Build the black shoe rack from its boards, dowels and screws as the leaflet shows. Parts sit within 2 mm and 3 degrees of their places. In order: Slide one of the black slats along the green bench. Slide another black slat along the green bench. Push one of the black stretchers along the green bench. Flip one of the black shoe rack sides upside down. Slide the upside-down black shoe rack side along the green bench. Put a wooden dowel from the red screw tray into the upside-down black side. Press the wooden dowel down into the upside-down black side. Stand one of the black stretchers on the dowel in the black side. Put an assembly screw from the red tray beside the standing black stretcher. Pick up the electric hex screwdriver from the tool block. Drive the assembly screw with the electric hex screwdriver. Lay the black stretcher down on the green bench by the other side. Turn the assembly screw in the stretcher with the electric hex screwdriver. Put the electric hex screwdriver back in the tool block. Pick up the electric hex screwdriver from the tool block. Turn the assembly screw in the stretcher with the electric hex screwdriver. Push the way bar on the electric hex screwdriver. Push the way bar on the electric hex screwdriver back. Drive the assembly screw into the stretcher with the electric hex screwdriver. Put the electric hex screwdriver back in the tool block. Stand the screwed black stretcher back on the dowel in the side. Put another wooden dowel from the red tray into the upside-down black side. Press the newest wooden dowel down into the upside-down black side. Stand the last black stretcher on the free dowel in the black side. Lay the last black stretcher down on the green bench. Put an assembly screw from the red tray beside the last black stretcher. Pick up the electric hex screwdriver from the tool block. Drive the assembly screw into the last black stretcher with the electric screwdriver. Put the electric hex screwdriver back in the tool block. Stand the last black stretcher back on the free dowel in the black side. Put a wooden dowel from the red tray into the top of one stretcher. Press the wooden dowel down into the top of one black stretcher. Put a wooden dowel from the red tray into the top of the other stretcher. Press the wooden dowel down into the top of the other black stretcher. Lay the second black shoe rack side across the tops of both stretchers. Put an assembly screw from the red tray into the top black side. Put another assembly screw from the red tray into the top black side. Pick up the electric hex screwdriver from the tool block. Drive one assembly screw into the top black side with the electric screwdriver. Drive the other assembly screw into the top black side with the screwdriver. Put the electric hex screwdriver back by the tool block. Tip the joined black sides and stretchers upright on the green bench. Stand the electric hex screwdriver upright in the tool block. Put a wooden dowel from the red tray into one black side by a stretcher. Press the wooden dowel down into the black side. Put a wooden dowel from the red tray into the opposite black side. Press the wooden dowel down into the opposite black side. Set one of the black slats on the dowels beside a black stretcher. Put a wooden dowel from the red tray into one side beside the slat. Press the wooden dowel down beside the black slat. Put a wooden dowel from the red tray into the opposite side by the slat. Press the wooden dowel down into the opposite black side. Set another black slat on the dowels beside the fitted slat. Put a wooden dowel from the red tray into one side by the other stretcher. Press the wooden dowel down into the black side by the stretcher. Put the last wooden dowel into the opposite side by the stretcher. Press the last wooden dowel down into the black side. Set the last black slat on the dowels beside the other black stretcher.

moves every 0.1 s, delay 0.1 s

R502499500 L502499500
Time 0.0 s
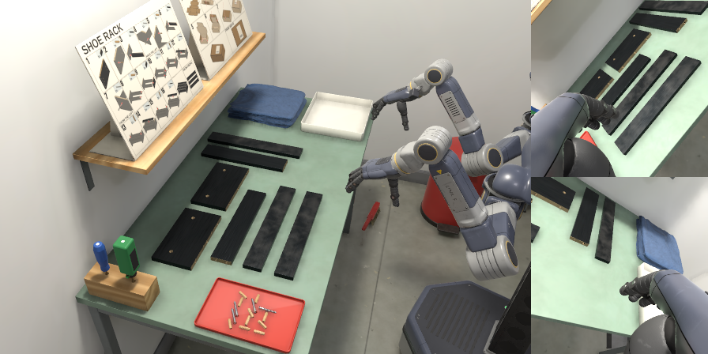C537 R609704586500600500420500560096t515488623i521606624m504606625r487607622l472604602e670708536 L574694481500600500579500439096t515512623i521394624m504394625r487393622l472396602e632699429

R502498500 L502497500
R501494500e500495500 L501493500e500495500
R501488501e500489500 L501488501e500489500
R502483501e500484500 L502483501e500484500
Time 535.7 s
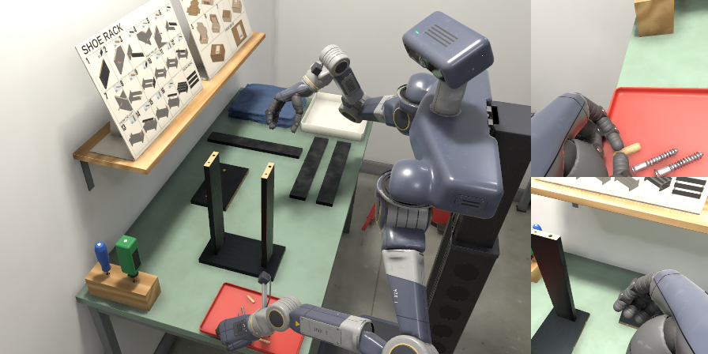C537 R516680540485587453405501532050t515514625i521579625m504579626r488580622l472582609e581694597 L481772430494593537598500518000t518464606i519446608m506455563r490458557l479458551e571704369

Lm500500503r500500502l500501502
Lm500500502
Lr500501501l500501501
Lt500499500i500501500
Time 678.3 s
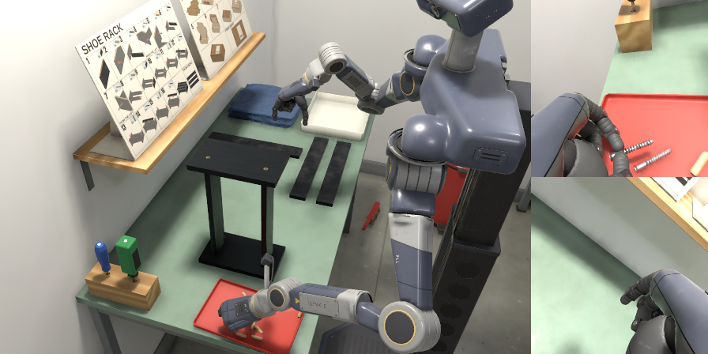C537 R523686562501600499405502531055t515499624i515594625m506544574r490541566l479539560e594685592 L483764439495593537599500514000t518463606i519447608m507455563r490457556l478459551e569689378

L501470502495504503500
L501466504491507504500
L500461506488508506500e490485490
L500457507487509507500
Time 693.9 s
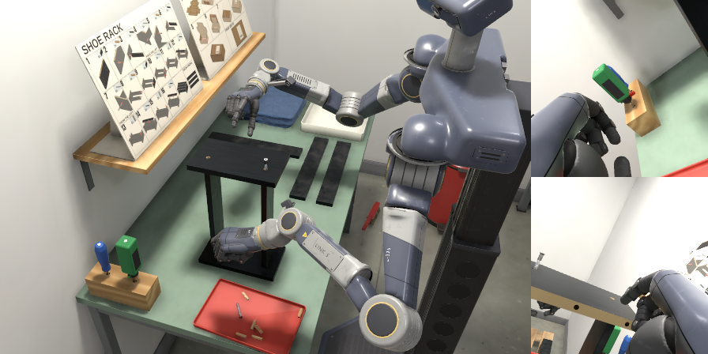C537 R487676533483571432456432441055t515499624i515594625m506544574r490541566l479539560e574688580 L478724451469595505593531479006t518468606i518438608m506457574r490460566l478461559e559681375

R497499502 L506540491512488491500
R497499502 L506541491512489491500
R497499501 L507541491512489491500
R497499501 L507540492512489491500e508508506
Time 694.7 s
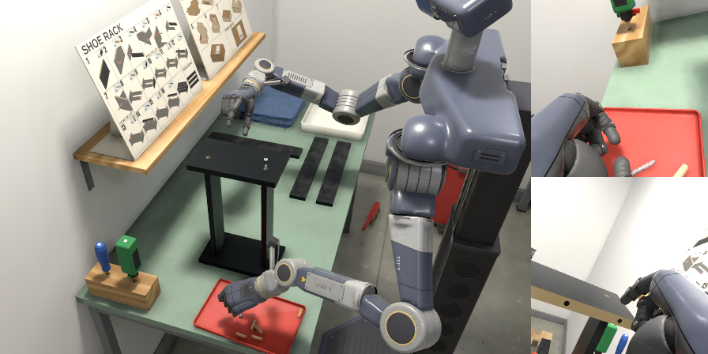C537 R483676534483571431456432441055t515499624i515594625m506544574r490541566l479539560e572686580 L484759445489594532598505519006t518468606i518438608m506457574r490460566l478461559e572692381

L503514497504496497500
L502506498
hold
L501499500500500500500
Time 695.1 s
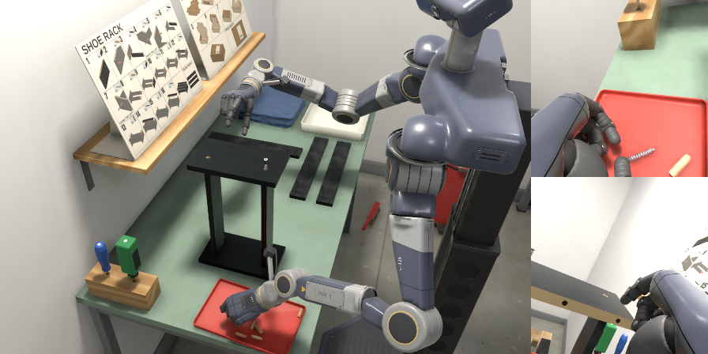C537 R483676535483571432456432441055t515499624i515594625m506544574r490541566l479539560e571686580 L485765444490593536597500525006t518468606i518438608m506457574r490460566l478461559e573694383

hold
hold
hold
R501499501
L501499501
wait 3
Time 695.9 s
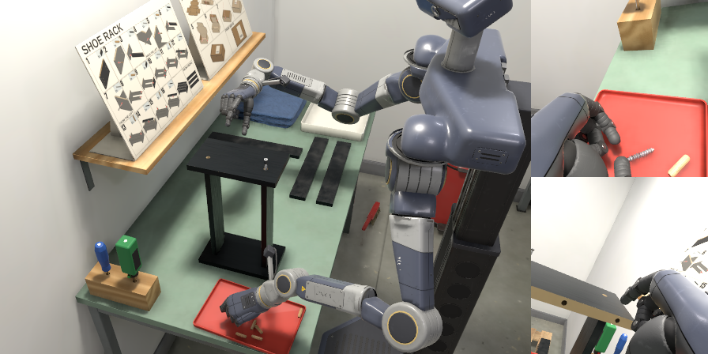C537 R482676535483571432456432441055t515499624i515594625m506544574r490541566l479539560e571686580 L485765444490593536597500524006t518468606i518438608m506457574r490460566l479461559e573694383

L501503500
L501506500
L501510500500499500500
L502513499
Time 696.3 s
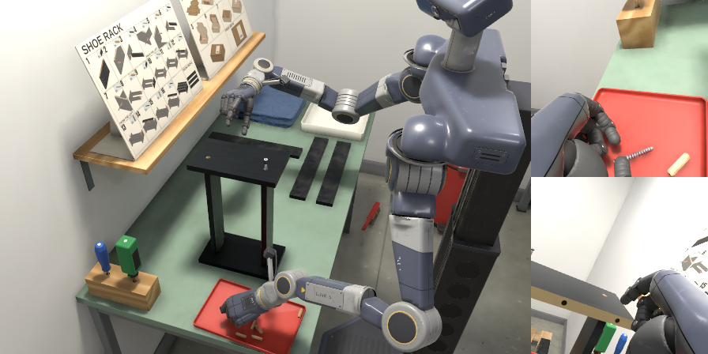C537 R482676535483571432456432441055t515499624i515594625m506544574r490541566l479539560e571686580 L485767444490593536597501525006t518468606i518438608m506457574r490460566l479461559e573695384

L502512499
L502509499
L501506500
L501504500
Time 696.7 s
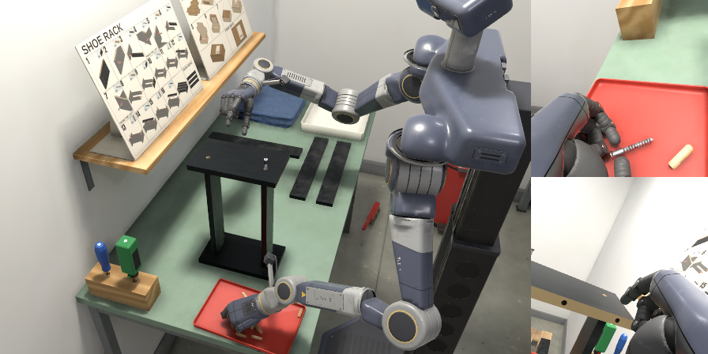C537 R482676535483571432456432441055t515499624i515594625m506544574r490541566l479539560e571686580 L485772444490593536597500525006t518468606i518438608m506457574r490460566l478461559e574697386

hold
L501501500500500499500
Lt500501501
hold
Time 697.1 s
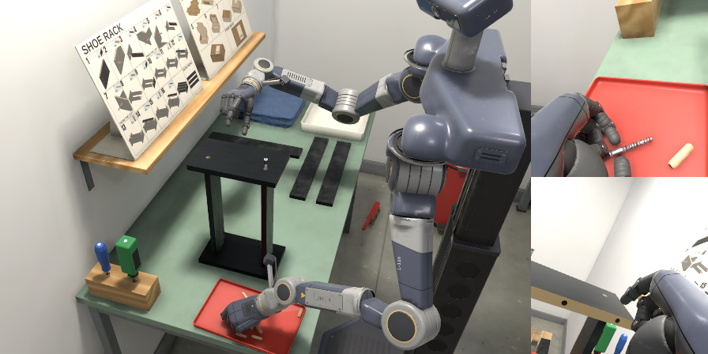C537 R483676535483571432456432441055t515499624i515594625m506544574r490541566l479539560e571686580 L485772444491593536597500525006t518468606i518438607m506457574r490460566l478461559e574697386

Lt500496501i501504501
L502500500
Lt500496500i501505500
Lt499497500i500505500
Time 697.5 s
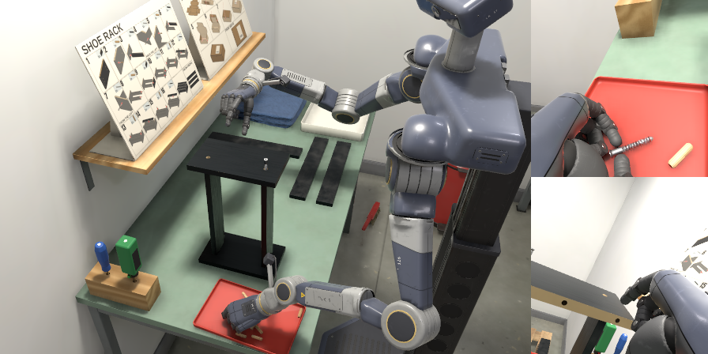C537 R482676535483571432456432441055t515499624i515594625m506544574r490541566l479539560e571686580 L485772444491593536597500525002t518465607i519441608m506457574r490460566l479461559e574697386

Li500505500
Li500505500
Lt500503500i500501500
Lt500500498i500502498m500500499r500500499
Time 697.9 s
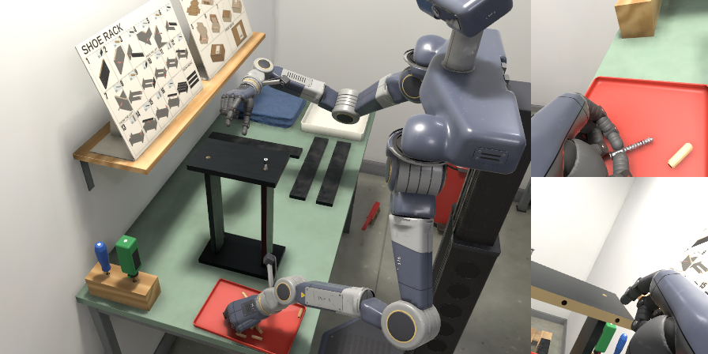C537 R482676535483571432456432441055t515499624i515594625m506544574r490541566l479539560e571686580 L485772444491593536597500525000t518463607i519446608m506457574r490460566l479461559e574697386

L501500500t501497497i501504497m500500497r500500497l501500497
hold
Lt500497499m500500497r500500497
L501500500t500499500i500502500m500500497r500500497l500500498
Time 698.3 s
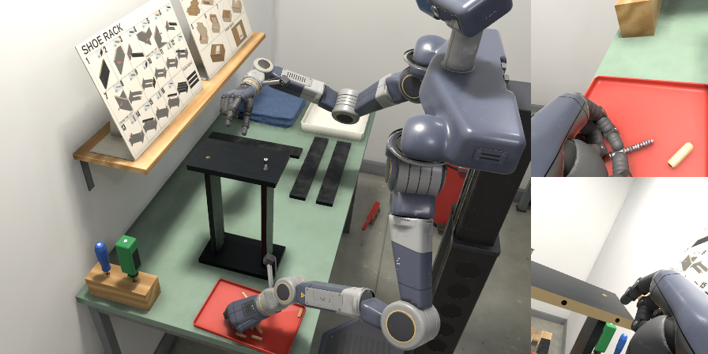C537 R482676535483571432456432441055t515499624i515594625m506544574r490541566l479539560e571686580 L485772444491593536597499525000t518464605i519447607m506457572r490460563l479461557e574697386

Li500501500m500500497l500500498
Lt500499500m500500497r500499498l500499498
hold
hold
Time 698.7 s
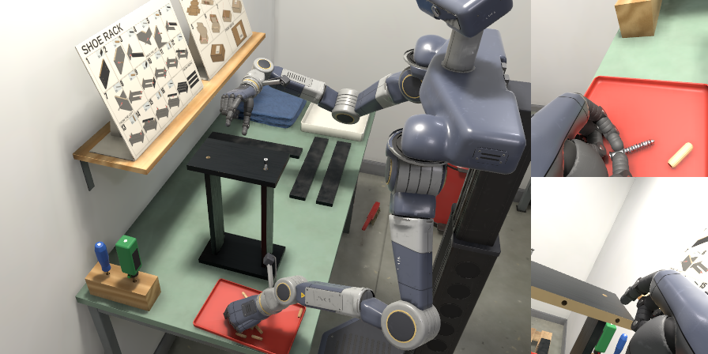C537 R482676535483571432456432441055t515499624i515594625m506544574r490541566l479539560e571686580 L485772444491593536597499525000t518464605i519447607m506457568r490460561l479460555e574697386

L501498500t500496499i500503499r500499499
L501496500i501504498m500499498r500499498l500499498e495496496
L501491500m500500497r500499497e491492491
L501487500t501496498i501505498m500500497l500499498e493491491
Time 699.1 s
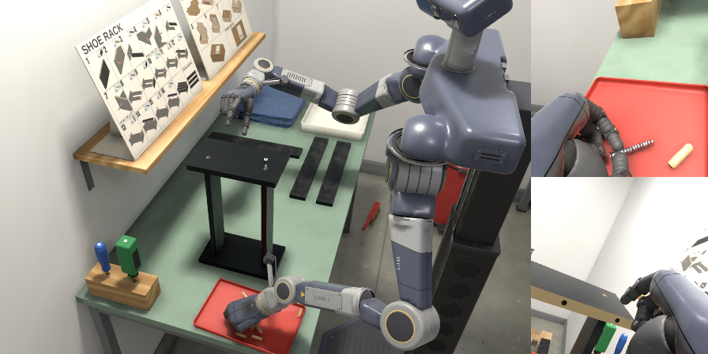C537 R482676535483571432456432441055t515499624i515594625m506544574r490541566l479539560e571686580 L485771444491593536597499525000t518463606i519447607m506456566r490458559l479459553e573697386

L501487500m500499498r499499498l500499498e496493494
R502499500 L501490500m500499498e497495496
L501494500t500495498r499499498e498498498
Le498500499
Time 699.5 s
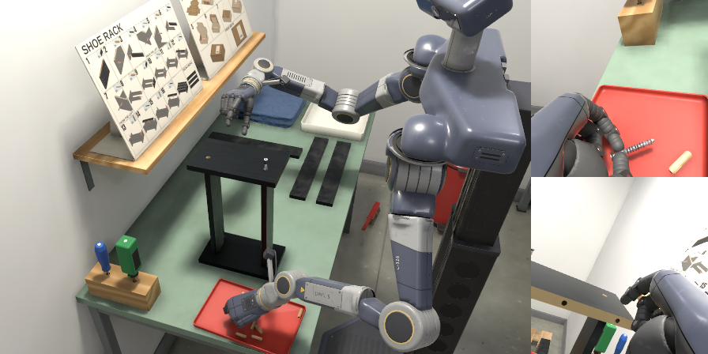C537 R483676535483571432456432441055t515499624i515594625m506544574r490541566l479539560e571685580 L485767444491593536597499525000t518464606i519448608m506455563r490458557l478458551e572693382

hold
hold
L500493502499501501500
L499485503497503502500
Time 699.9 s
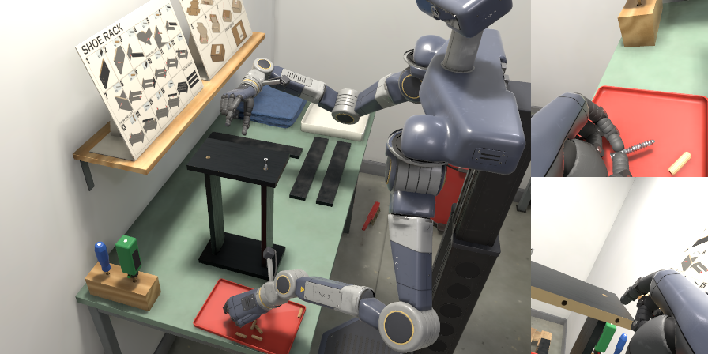C537 R482676535483571432456432441055t515499624i515594625m506544574r490541566l479539560e571686580 L485766444491593536597500525000t518463606i519447608m506455563r489457556l478458551e571693382

L499477504495506502500
L498471505493508503500
L497464507491510504500e478479486
L496457508490512504500
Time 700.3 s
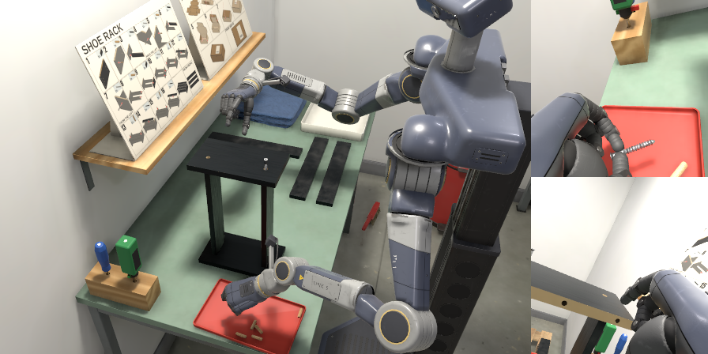C537 R483676535483571432456432441055t515499624i515594625m506544574r490541566l479539560e571686580 L484755445490595529599505516000t518463606i519447608m506455563r489457556l478458551e568689379

L496452509490513504500
L496450510489514505500
L496450510488514505500e467464491
L496450510488514505500e467461493
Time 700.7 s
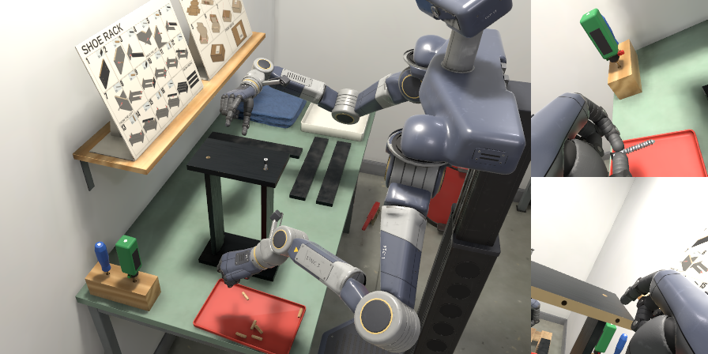C537 R482676535483571432456432441055t515499624i515594625m506544574r490541566l479539560e571686580 L482735449488598515599513494000t518463606i519447608m506455563r489457556l478458551e556677373

L496450510489514505500e469458496
L496450509489514505500e471454499
L497450509488514505500e473451502
L497450510488514505500e477451504
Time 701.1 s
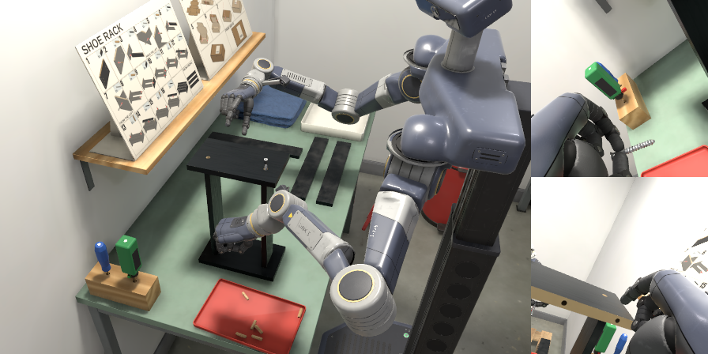C537 R482676535483571432456432441055t515499624i515594625m506544574r490541566l479539560e571686580 L479713452482598500594517470000t518463606i519447608m506455563r489457556l478458551e543658370

L497450510489514505500e482450506
L497450509489513505500e487449509
L497450509489513505500e492449510
L497451509489514505500e497462508
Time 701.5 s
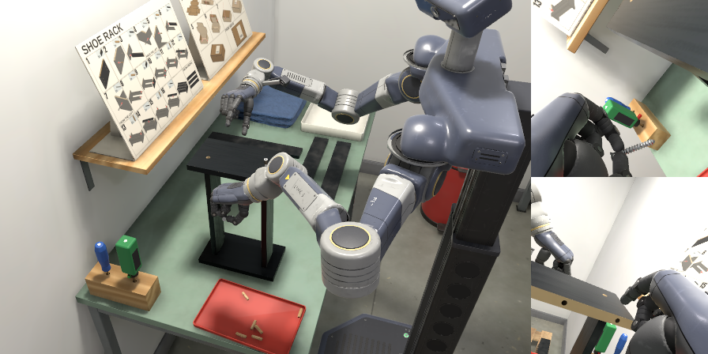C537 R482676535483571432456432441055t515499624i515594625m506544574r490541566l479539560e571686580 L477691456473595487584517448000t518463606i519447608m506455563r489457556l478458551e535635373

L496453510489514506500e495487507
L496457511489514506500t501495498i501505497e491506505
L496466512490514507500e489509506
L497477515492515508500
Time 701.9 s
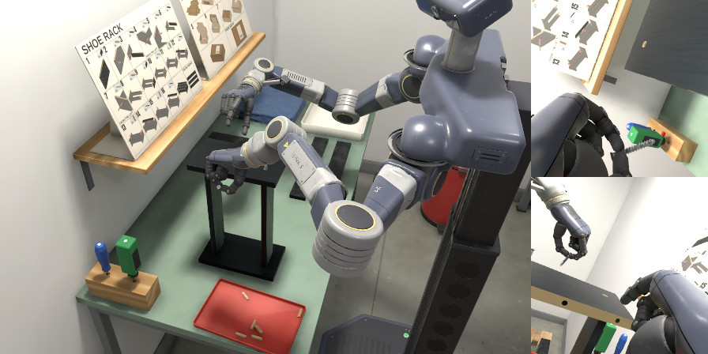C537 R483676535483571432456432441055t515499624i515594625m506544574r490541566l479539560e571686580 L474671460461590479569513429000t518463606i519447608m506455563r489457556l478458551e533627376

L497487518494515509500
L497495521495515510500
L497499522496515511500t501494497i501506496
L497501521497515511500t501495497i501505496
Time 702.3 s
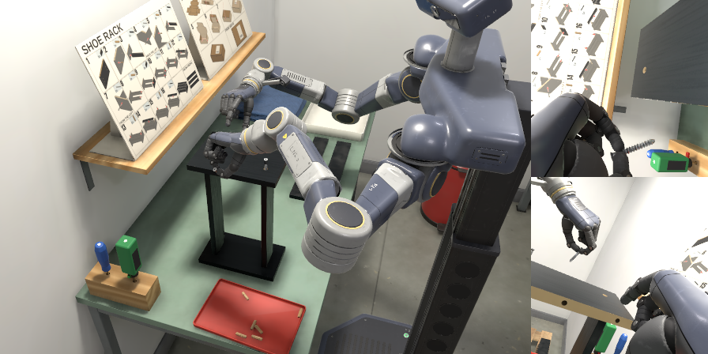C537 R483676535483571432456432441055t515499624i515594625m506544574r490541566l479539560e571686580 L472666469444581481549514414000t518463606i519447608m506455563r489457556l478458551e529628378

L497501521497516510500t501495498i501505497
L497501521496516510500t501494497i501506496
L497500521496515511500t501493497i501507496e493504506
L497501521497515511500t501492496i501508495e494503505
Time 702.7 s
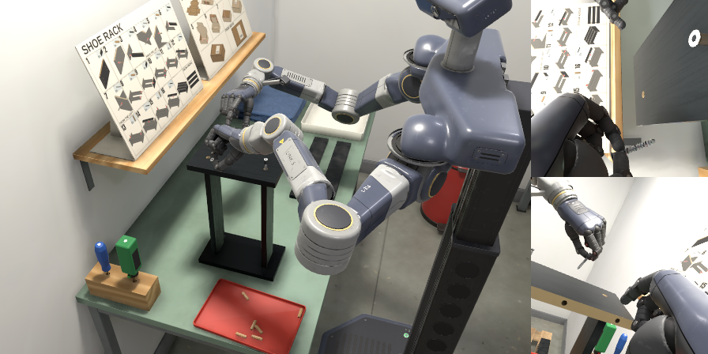C537 R482676535483571432456432441055t515499624i515594625m506544574r490541566l479539560e571686580 L469666479429570492525515404000t518463606i520447608m506455563r489457556l478458551e526631380

L496501521497515510500t501491495i501509494
L496500521497515510500t501490494i501510493
L496500520496515511500t502489494
L496501520496515511500t502490495
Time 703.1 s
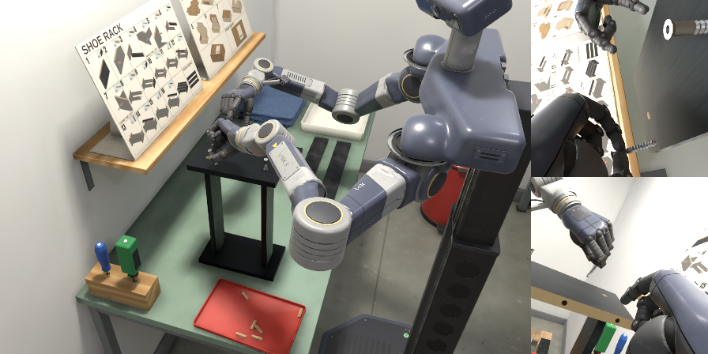C537 R482676535483571432456432441055t515499624i515594625m506544574r490541566l479539560e571686580 L467666489419558506501512401000t518463606i520447608m506455563r489457556l478458551e524631383

L496501519497515510500t502489494
L497500518497514509500
L497500516497512508500
L498500513498510507500t501493496i501507495
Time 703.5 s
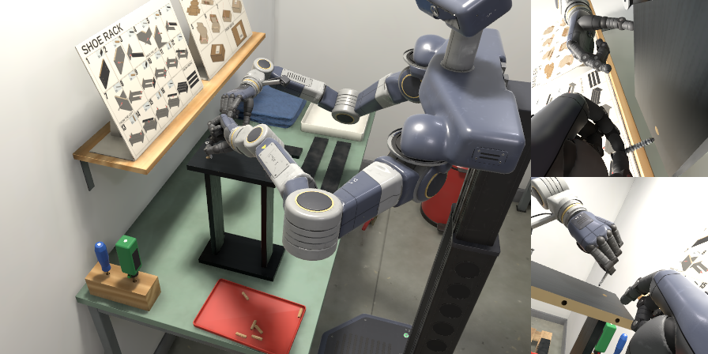C537 R482676535483571432456432441055t515499624i515594625m506544574r490541566l479539560e571686580 L464666497414546521478504403000t518463606i519447608m506455563r489457556l478458551e521629386

L499500509499507505500t501496498i501505497
L500500506499505503500
L500499504499503502500
hold
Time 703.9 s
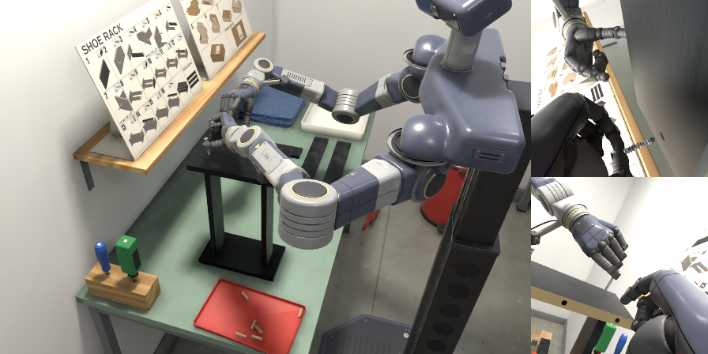C537 R482676535483571432456432441055t515499624i515594625m506544574r490541566l479539560e571686580 L463666502414541529468500405000t518463606i520447608m506455563r489457556l478458551e519626389

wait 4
L502500499
hold
hold
hold
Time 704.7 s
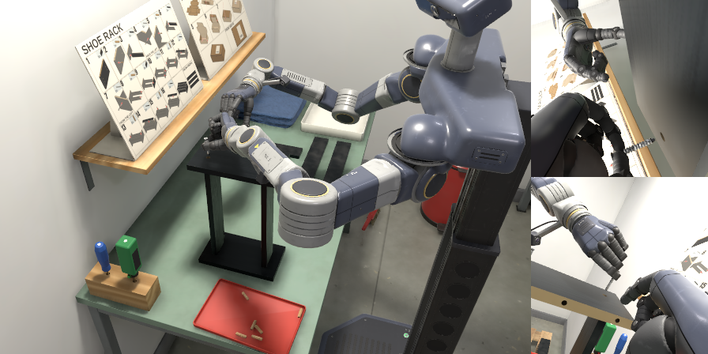C537 R482676535483571432456432441055t515499624i515594625m506544574r490541566l479539560e571686580 L463666502414541529468500405000t518463606i520447608m506455563r489457556l478458551e519626389

L502500500501500501500
L502501500501500502500
L502503499502500503500
L502503499503500504500
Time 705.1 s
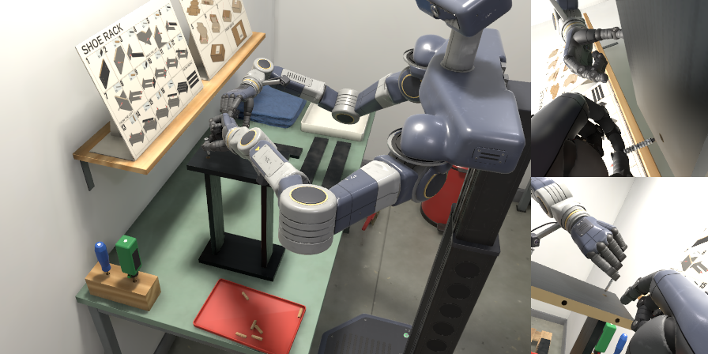C537 R482676535483571432456432441055t515499624i515594625m506544574r490541566l479539560e571686580 L463667502413539530468501405000t518463606i520447608m506455563r489457556l478458551e519629389

L502502499503500504500
L501502499502500503500
L501501500502500503500
hold
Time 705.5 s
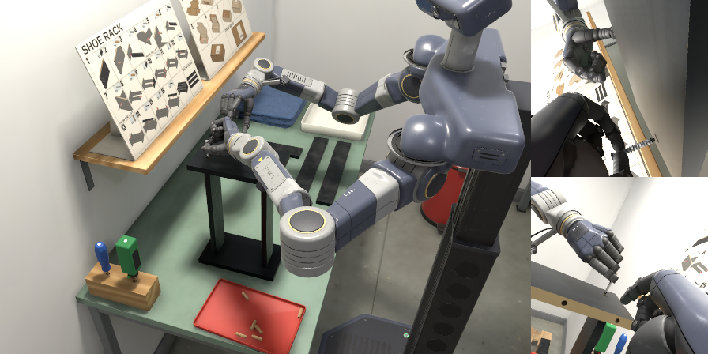C537 R482676535483571432456432441055t515499624i515594625m506544574r490541566l479539560e571686580 L463668501411533531468503405000t518463606i520447608m506455563r489457556l478458551e520640386

L502500500
hold
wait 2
L501500500500500501500
L502501500501500502500
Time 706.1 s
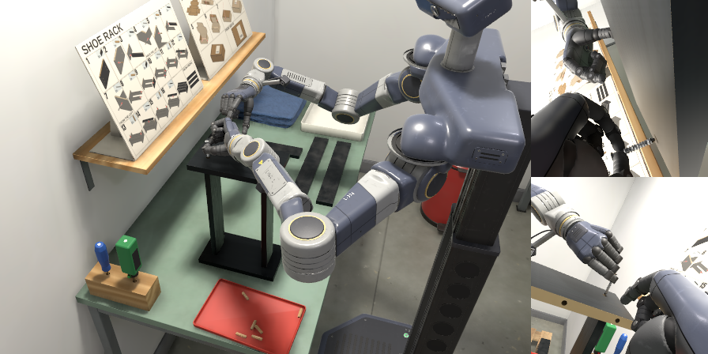C537 R482676535483571432456432441055t515499624i515594625m506544574r490541566l479539560e571686580 L463668501411532532468503405000t518463606i520447608m506455563r489457556l478458551e520643386

L502502500
L501502500
L501502500
L502503500
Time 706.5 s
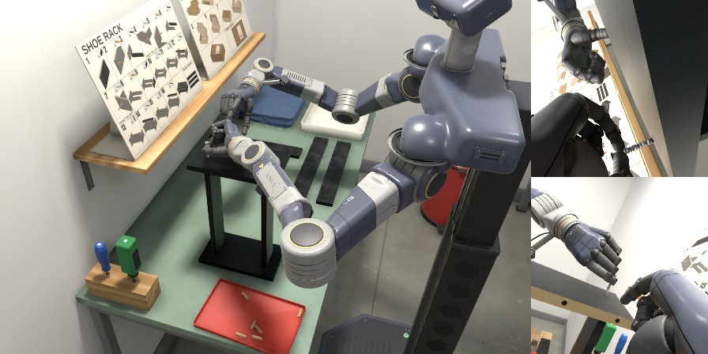C537 R482676535483571432456432441055t515499624i515594625m506544574r490541566l479539560e571686580 L463669501410530532468503405000t518463606i520447608m506455563r489457556l478458551e521646386

L502503500
L501503500
L501502500
hold
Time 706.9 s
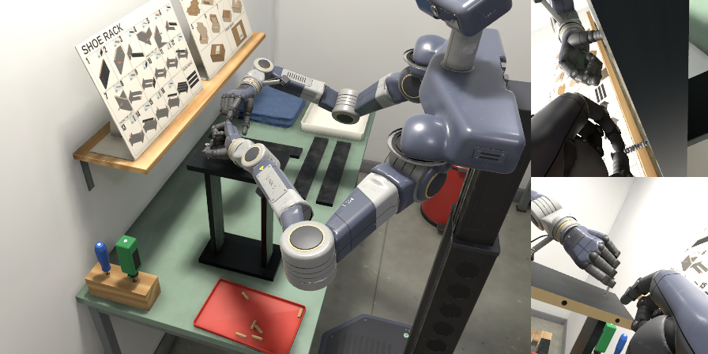C537 R482676535483571432456432441055t515499624i515594625m506544574r490541566l479539560e571686580 L463670501410530532468503405000t518463606i520447608m506455563r489457556l478458551e521648386

hold
hold
L502500499
L501501499499500499500
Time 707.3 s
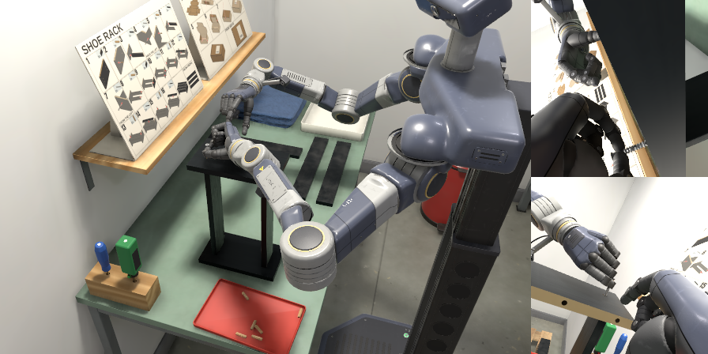C537 R482676535483571432456432441055t515499624i515594625m506544574r490541566l479539560e571686580 L463671501410530532468503405000t518463606i520447608m506455563r489457556l478458551e521648386

L501502500
L501502500
L501503500
L501503500
